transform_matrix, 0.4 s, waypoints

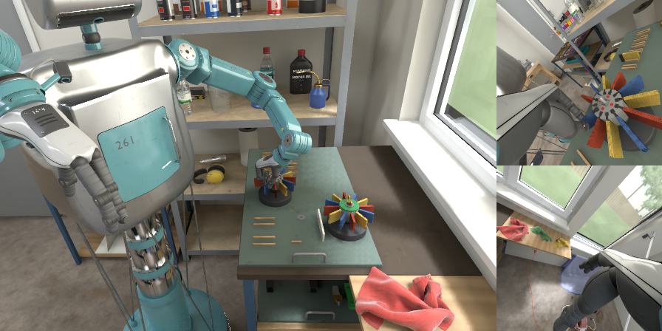R 390 -267 1288, 0 0 -100, 100 0 0, 96, tips 15 -12 123, 21 106 124, 4 106 125. L 265 345 905, -2 -2 -100, 99 10 -3, 0, tips 15 -39 124, 16 -55 126, 7 -45 64. Base. Camera 770 -412 1541, -52 68 -52, 81 58 -6
right matrix: 0.000 1.000 -0.001 0.390 1.000 0.000 0.000 -0.267 0.000 -0.001 -1.000 1.288; gripper: 0.096; thumb: 0.015 -0.012 0.123; index: 0.021 0.106 0.124; middle: 0.004 0.106 0.125
left matrix: -0.101 0.995 -0.024 0.265 0.995 0.100 -0.019 0.345 -0.016 -0.025 -1.000 0.905; gripper: 0.000; thumb: 0.015 -0.039 0.124; index: 0.016 -0.055 0.126; middle: 0.007 -0.045 0.064
base: 0.000 0.000 0.000

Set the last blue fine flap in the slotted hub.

right matrix: 0.000 1.000 -0.001 0.390 1.000 0.000 0.000 -0.267 0.000 -0.001 -1.000 1.289
left matrix: -0.101 0.995 -0.022 0.265 0.995 0.100 -0.021 0.345 -0.019 -0.024 -1.000 0.900; gripper: 0.001; thumb: 0.015 -0.038 0.124; index: 0.016 -0.056 0.125; middle: 0.007 -0.045 0.065
